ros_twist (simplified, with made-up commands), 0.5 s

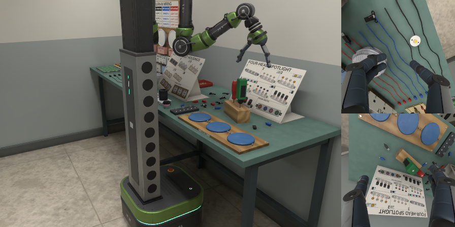R 279 -478 1129, 4 13 -99, -46 88 10, 126, tips 0 -75 146, 12 74 147, -12 74 147. L 153 665 946, 1 -1 -100, -79 62 -1, 50, tips 0 34 146, 12 -33 147, -12 -33 146. Base. Camera -744 -1515 1380, 45 83 -34, 87 -48 -2

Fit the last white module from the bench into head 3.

right_twist: {linear: {x: 0.000, y: 0.001, z: 0.000}, angular: {x: 0.00, y: 0.00, z: 0.00}}
right_gripper: {position: 0.126}
right_thumb: {thumb_x: 0.000, thumb_y: 0.000, thumb_z: 0.000}
right_index: {index_x: 0.000, index_y: 0.000, index_z: 0.000}
right_middle: {middle_x: 0.000, middle_y: 0.000, middle_z: 0.000}
left_twist: {linear: {x: -0.071, y: 0.013, z: -0.074}, angular: {x: 0.00, y: -0.02, z: 0.69}}
left_gripper: {position: 0.050}
left_thumb: {thumb_x: 0.000, thumb_y: 0.000, thumb_z: 0.000}
left_index: {index_x: 0.000, index_y: 0.000, index_z: 0.000}
left_middle: {middle_x: 0.000, middle_y: 0.000, middle_z: 0.000}
cmd_vel: {linear: {x: 0.000, y: 0.000}, angular: {z: 0.000}}
